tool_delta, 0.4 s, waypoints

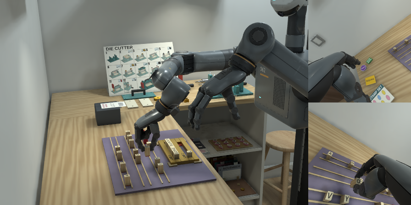R -45 542 1185, -1 100 0, -100 -1 8, 4, tips 16 32 123, 25 60 125, 6 44 67, -13 41 60. L 141 339 900, 0 100 0, 97 0 26, 96, tips 17 13 122, 29 -106 123, 6 -107 125, -18 -107 121. Camera 1449, -1 31 95, 100 4 0

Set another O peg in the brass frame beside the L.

R456423499500500499497t502506498i500494498m500500499r500500500 L500500499500500500500
